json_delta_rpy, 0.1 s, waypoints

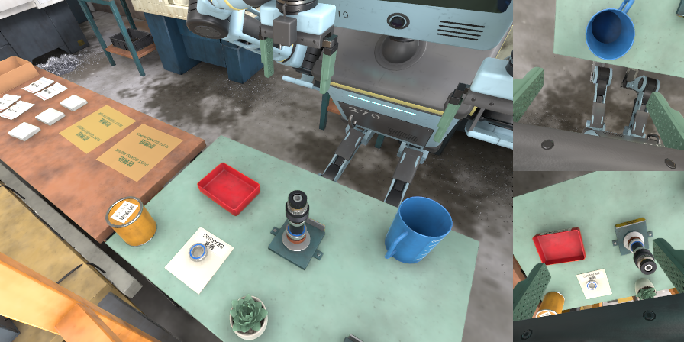R 416 -117 355, 0 0 -100, 0 100 0, 110. L 384 200 306, 0 0 -100, 0 -100 0, 110. Base. Camera 823 123 625, -49 -45 -74, -59 80 -9

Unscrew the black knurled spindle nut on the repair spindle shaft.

{"right": {"position": {"x": 0.1, "y": -0.5, "z": 0.0}, "rotation": {"roll": 0.1, "pitch": 0.0, "yaw": 0.0}}, "left": {"position": {"x": -0.1, "y": -0.5, "z": 0.1}, "rotation": {"roll": 0.1, "pitch": 0.0, "yaw": 0.0}}, "base": {"forward": 0.0, "left": 9.8, "turn_left": -0.1}}
